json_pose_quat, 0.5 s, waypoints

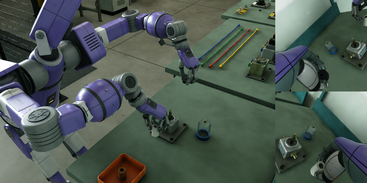R 532 57 113, 0 0 -100, 92 39 0, 19, tips 15 28 124, 24 62 126, 7 63 125, -10 43 56. L 524 355 153, 0 0 -100, -90 44 1, 24, tips 15 -26 124, 24 -65 126, 6 -65 125, -10 -43 55. Base. Camera 865 -574 780, -44 69 -58, 85 53 -3
{"right": {"position": [0.532, 0.057, 0.113], "rotation": [0.000, 0.552, 0.834, 0.000], "gripper": 0.019, "thumb": [0.015, 0.028, 0.124], "index": [0.024, 0.062, 0.126], "middle": [0.007, 0.063, 0.125], "ring": [-0.010, 0.043, 0.056]}, "left": {"position": [0.524, 0.355, 0.153], "rotation": [0.001, 0.528, -0.849, -0.003], "gripper": 0.024, "thumb": [0.015, -0.026, 0.124], "index": [0.024, -0.065, 0.126], "middle": [0.006, -0.065, 0.125], "ring": [-0.010, -0.043, 0.055]}, "base": [0.000, 0.000, 0.000]}

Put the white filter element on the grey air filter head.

{"right": {"position": [0.534, 0.152, 0.163], "rotation": [0.001, 0.552, 0.834, 0.000], "gripper": 0.005, "thumb": [0.017, 0.041, 0.121], "index": [0.022, 0.053, 0.124], "middle": [0.006, 0.058, 0.123], "ring": [-0.010, 0.042, 0.056]}, "left": {"gripper": 0.009, "thumb": [0.018, -0.045, 0.119], "index": [0.023, -0.053, 0.122], "middle": [0.006, -0.059, 0.123]}}
